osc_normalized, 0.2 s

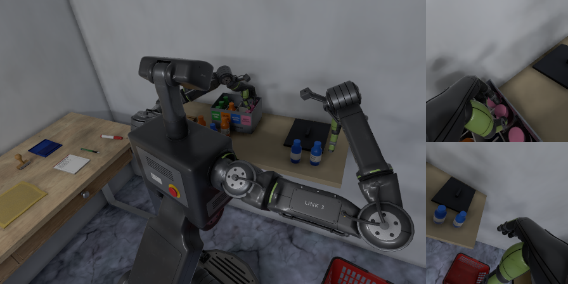R 364 -340 263, 1 0 -100, 100 0 1, 96, tips 15 -12 123, 21 106 124, 4 106 125, -13 107 122, -28 104 102. L 595 154 115, 1 -27 -96, -100 -3 0, 15, tips 15 -26 124, 15 -67 125, 7 -45 63, -10 -42 56, -22 -42 51. Base. Camera -358 -537 797, 55 58 -60, 66 -74 -10

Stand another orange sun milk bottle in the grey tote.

[0.002, -0.001, -0.001, 0.000, 0.000, 0.000, -1.00, 0.000, 0.000, 0.000, 0.000, 0.000, 0.000, 0.000, 0.000, 0.000, 0.000, 0.000, 0.000, 0.000, 0.000, 0.000, -0.126, 0.042, 0.128, 0.061, -0.012, -0.111, 0.50, -0.001, 0.041, 0.000, -0.001, -0.048, 0.001, 0.000, 0.006, 0.032, 0.001, 0.002, 0.021, 0.003, 0.008, 0.017, 0.000, 0.000, 0.000]
